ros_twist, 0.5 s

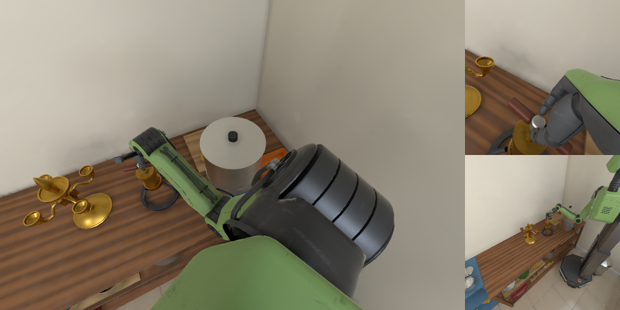R 587 -128 256, 8 27 -96, 95 -31 0, 13, tips 15 27 124, 15 66 126, 6 44 74, -10 40 66. Base. Camera 95 -56 848, 35 -44 -83, -78 -63 0

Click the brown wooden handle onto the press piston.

twist: {linear: {x: 0.000, y: 0.000, z: -0.006}, angular: {x: 0.00, y: 0.00, z: 0.01}}
gripper: {position: 0.000}
thumb: {thumb_x: 0.002, thumb_y: 0.016, thumb_z: -0.004}
index: {index_x: 0.003, index_y: -0.021, index_z: -0.004}
middle: {middle_x: 0.000, middle_y: 0.000, middle_z: 0.000}
ring: {ring_x: 0.000, ring_y: 0.000, ring_z: -0.002}
cmd_vel: {linear: {x: 0.000, y: 0.000}, angular: {z: 0.000}}
